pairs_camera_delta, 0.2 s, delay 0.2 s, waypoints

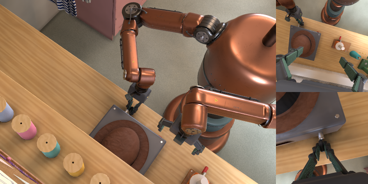R -35 90 1717, -27 61 75, -82 -56 15, 17. L 148 182 1259, -8 37 93, 81 56 -15, 138. Camera 1650, 9 -37 -92

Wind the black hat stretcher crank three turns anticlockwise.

R: position x=-6 y=-5 z=+1 rotation rx=+0.0 ry=-0.1 rz=+0.2 grip=-1 | L: position x=+0 y=+0 z=+0
